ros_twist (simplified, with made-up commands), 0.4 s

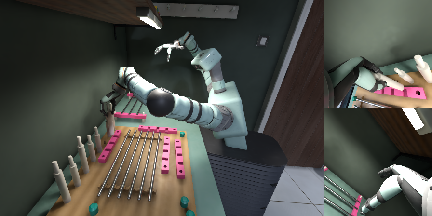R 542 -171 385, 42 7 -91, 89 16 42, 81, tips 13 -10 103, 18 89 104, 3 90 105. L 632 327 169, 0 1 -100, -63 -77 0, 16, tips 13 -25 105, 18 -55 107, 3 -52 107. Base. Camera 196 865 512, 27 -86 -42, -95 -32 4

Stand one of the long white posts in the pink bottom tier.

right_twist: {linear: {x: 0.000, y: -0.001, z: 0.000}, angular: {x: 0.00, y: 0.00, z: 0.00}}
right_gripper: {position: 0.081}
right_thumb: {thumb_x: 0.000, thumb_y: 0.000, thumb_z: 0.000}
right_index: {index_x: 0.000, index_y: 0.000, index_z: 0.000}
right_middle: {middle_x: 0.000, middle_y: 0.000, middle_z: 0.000}
left_twist: {linear: {x: -0.016, y: -0.209, z: 0.015}, angular: {x: 0.00, y: 0.00, z: -0.51}}
left_gripper: {position: 0.001}
left_thumb: {thumb_x: -0.002, thumb_y: -0.005, thumb_z: 0.001}
left_index: {index_x: 0.000, index_y: 0.000, index_z: 0.000}
left_middle: {middle_x: 0.000, middle_y: 0.000, middle_z: 0.000}
cmd_vel: {linear: {x: 0.000, y: 0.000}, angular: {z: 0.000}}
